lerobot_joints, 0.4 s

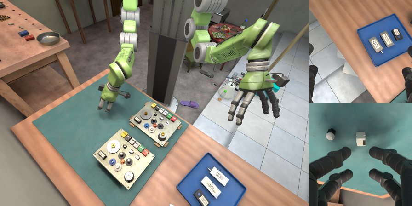R joints -21 -1 58 52 25 -136 43, 547 -131 901, 15 -40 -91, 93 36 0, 24, tips 19 -20 147, 18 20 147, -18 20 147, -18 -20 147. L joints 32 -17 83 73 42 -124 135, 509 469 1120, 53 36 -77, 56 -83 0, 126, tips 18 74 147, 18 -74 147, -18 -74 147, -18 74 147. Torso joints 712. Base. Camera 886 219 1518, -58 -16 -80, -35 93 8
{"right_j1.pos": -21.1, "right_j2.pos": -1.2, "right_j3.pos": 58.0, "right_j4.pos": 51.7, "right_j5.pos": 24.6, "right_j6.pos": -135.6, "right_j7.pos": 43.0, "right_grip.pos": 19, "right_thumb_x.pos": 18.9, "right_thumb_y.pos": -20.0, "right_thumb_z.pos": 147.1, "right_index_x.pos": 18.4, "right_index_y.pos": 20.1, "right_index_z.pos": 146.5, "right_middle_x.pos": -18.4, "right_middle_y.pos": 20.3, "right_middle_z.pos": 146.6, "right_ring_x.pos": -18.4, "right_ring_y.pos": -19.9, "right_ring_z.pos": 146.6, "left_j1.pos": 31.5, "left_j2.pos": -16.8, "left_j3.pos": 83.4, "left_j4.pos": 73.4, "left_j5.pos": 41.7, "left_j6.pos": -124.5, "left_j7.pos": 135.4, "left_grip.pos": 100, "left_thumb_x.pos": 18.4, "left_thumb_y.pos": 74.0, "left_thumb_z.pos": 146.6, "left_index_x.pos": 18.4, "left_index_y.pos": -74.1, "left_index_z.pos": 146.5, "left_middle_x.pos": -18.4, "left_middle_y.pos": -74.1, "left_middle_z.pos": 146.5, "left_ring_x.pos": -18.4, "left_ring_y.pos": 74.1, "left_ring_z.pos": 146.5, "t1.pos": 711.8, "forward.pos": 0.0, "left.pos": 0.0, "turn_left.pos": 0.0}

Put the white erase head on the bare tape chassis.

{"right_j1.pos": -21.2, "right_j2.pos": -0.7, "right_j3.pos": 55.5, "right_j4.pos": 51.7, "right_j5.pos": 22.5, "right_j6.pos": -132.3, "right_j7.pos": 41.0, "right_grip.pos": 20, "right_thumb_x.pos": 18.9, "right_thumb_y.pos": -20.1, "right_thumb_z.pos": 147.1, "right_index_x.pos": 18.4, "right_index_y.pos": 20.7, "right_index_z.pos": 146.9, "right_middle_x.pos": -18.4, "right_middle_y.pos": 19.9, "right_middle_z.pos": 146.7, "right_ring_x.pos": -18.4, "right_ring_y.pos": -20.1, "right_ring_z.pos": 146.9, "left_j1.pos": 31.5, "left_j2.pos": -16.8, "left_j3.pos": 83.4, "left_j4.pos": 73.4, "left_j5.pos": 41.7, "left_j6.pos": -124.5, "left_j7.pos": 135.4, "left_grip.pos": 100, "left_thumb_x.pos": 18.4, "left_thumb_y.pos": 74.0, "left_thumb_z.pos": 146.6, "left_index_x.pos": 18.4, "left_index_y.pos": -74.1, "left_index_z.pos": 146.5, "left_middle_x.pos": -18.4, "left_middle_y.pos": -74.1, "left_middle_z.pos": 146.5, "left_ring_x.pos": -18.4, "left_ring_y.pos": 74.1, "left_ring_z.pos": 146.5, "t1.pos": 711.8, "forward.pos": 0.0, "left.pos": -0.1, "turn_left.pos": 0.0}
